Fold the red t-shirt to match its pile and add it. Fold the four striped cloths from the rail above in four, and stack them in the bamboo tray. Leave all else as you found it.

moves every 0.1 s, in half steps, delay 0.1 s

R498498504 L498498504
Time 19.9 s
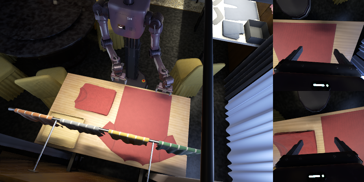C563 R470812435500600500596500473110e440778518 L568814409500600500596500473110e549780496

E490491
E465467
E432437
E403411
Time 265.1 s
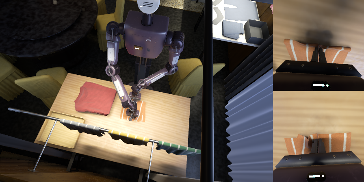C563 R501863366499599486401500513003e461759431 L506863407497598482599500487004e584779455

hold
hold
hold
hold
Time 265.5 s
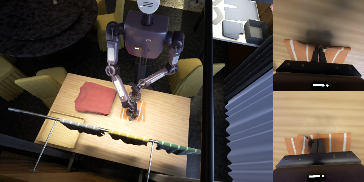C563 R501863366499599486401500513003e461759431 L506863407497598482599500487004e584779455

hold
hold
hold
hold
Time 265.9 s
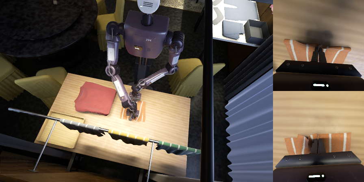C563 R501863366499599486401500513003e461759431 L506863407497598482599500487004e584779455

hold
hold
hold
R498480502 L503484504
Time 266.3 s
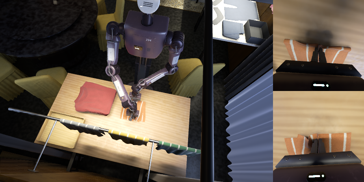C563 R501863366499599486401500513003e461759431 L506863407497598482599500487004e584779455

R498458502 L503462504
R498450502500502498500 L500452502498502500500
R497452505499504496500 L503452504496504501500
R496452503499504496500 L505454503496504501500
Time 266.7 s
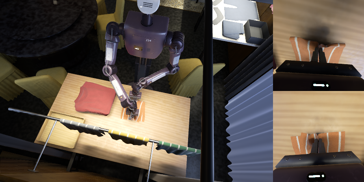C563 R500855367499599486401501514003e455759432 L506855407497598482599500486004e586779455

R496452503499506496500 L504454501496506499500
R492450500496512493500 L507450496492512500500
R485448499494518489500 L511448494490518502500
R484446501494520489500 L513446493491520504500
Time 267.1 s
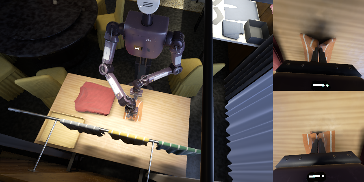C563 R499844366503599484403507522003e448759434 L508844407495597477598500478004e592777453

R482446504494522489500 L513446493488522502500
R482460504493526487500 L514460491490524500500
R478476504495528487500 L515476485493528497500
R478482504495530487500 L515482483495530495500
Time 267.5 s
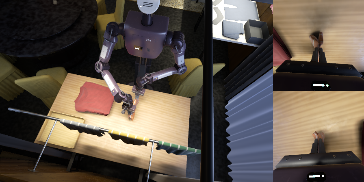C563 R495834367509597477409517539003e439760439 L511835404489595471592499461004e601775451

R479482506495530487500 L517482484495532495500
R479482506497530486500 L517480484495532497500
R479480506495530487500 L517482484495530497500
R481482506494530489500 L514482479493530493500e505498497
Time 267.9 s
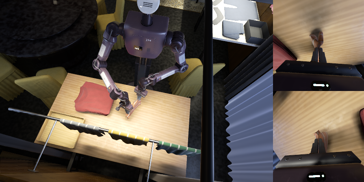C563 R490830367513595472423528558003e433762446 L515830400485595471580494440004e604774456

R481484506494530489500 L511484473490532490500e504496481
R480486504493530487500 L510484469489532488500e501498484
R480486504491530487500 L511486471490530490500
R481484508492530489500 L511484471490530490500
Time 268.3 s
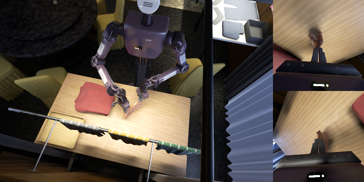C563 R485827368514592464442537572003e429764454 L517827394485593468562484423004e605773454

R483482507492530489500 L509484472488532490500
R485482505490528490500 L506482470486528491500
R488482502490524492500 L502482471485524489500
R490480502489522494500 L500480469484522489500
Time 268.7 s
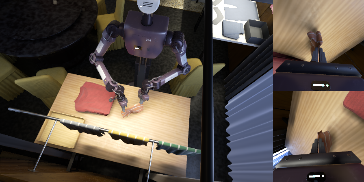C563 R482823369512588454462547580003e424764462 L519823387484591462541471414004e607771449

R490480502489522494500 L502480469482522491500
R491480504489522494500 L502478469482522491500
R491480504489522494500 L500478471484522491500
R489480504489522494500 L500480471484522491500
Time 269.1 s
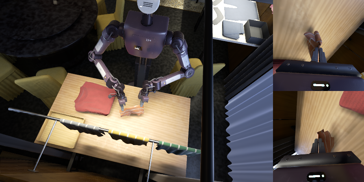C563 R479819369508583446479555581003e421764468 L519819379483587453523457413003e611766438

R488478502489522494500 L498478470482522491500
R492470500485524495500 L495470464478522492500
R493462497483526497500 L492462461476524495500
R493458497484526499500 L494458458475524497500
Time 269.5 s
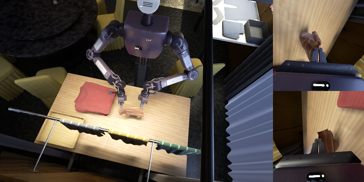C563 R477813369500577437496563577003e418762471 L518813371480580443505443418003e615759427

R495456497484526499500 L494458458475524497500
R493458497484526499500 L492458459475524497500
R491462498484524499500 L490462463475522497500
R494476501490514500500 L496476478484514499500
